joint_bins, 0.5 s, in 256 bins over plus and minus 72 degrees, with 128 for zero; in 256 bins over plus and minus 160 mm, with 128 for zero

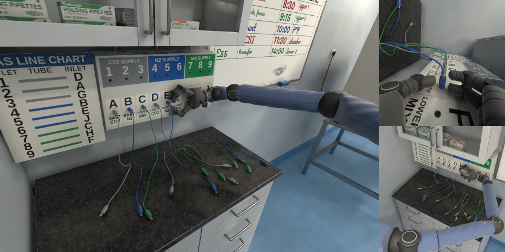R joints 79 63 -84 77 -8 52 73, 969 -394 298, 39 92 -8, -3 10 99, 24, tips 0 -24 159, 15 23 160, -15 23 160. Torso joints 684. Base. Camera 412 258 644, 50 -73 -47, -80 -59 7

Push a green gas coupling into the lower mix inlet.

129 144 121 152 130 119 116 38 128 128 128 128 128 128 128 126 128 128 128 128 128
